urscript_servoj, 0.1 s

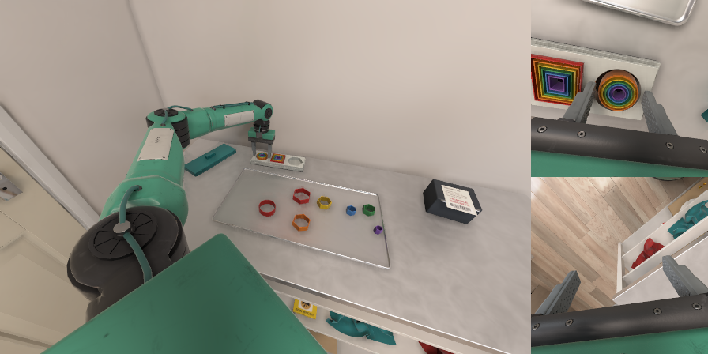R joints 146 80 -125 117 -73 104 -144, 430 -444 266, 0 0 -100, 0 100 0, 110. L joints 84 67 -93 66 91 -82 32, 609 642 34, 0 0 -100, -55 84 0, 62. Torso joints 553. Base. Head 48 41. Camera 110 63 553, 51 56 -65, 74 -67 0
servoj([2.5469, 1.3939, -2.1783, 2.0412, -1.2686, 1.8180, -2.5066]) # right
rq_move(0) # right
servoj([1.4745, 1.1751, -1.6195, 1.1473, 1.5944, -1.4322, 0.5501]) # left
rq_move(112) # left
set_torso([0.553])
set_base([0.000, 0.000, 0.0000])
set_head([0.8361, 0.7120])

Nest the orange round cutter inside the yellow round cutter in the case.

servoj([2.5466, 1.3930, -2.1783, 2.0407, -1.2683, 1.8178, -2.5065]) # right
servoj([1.4732, 1.1731, -1.6201, 1.1462, 1.5942, -1.4322, 0.5500]) # left
rq_move(101) # left
set_base([0.000, 0.000, -0.0005])
set_head([0.8348, 0.7119])
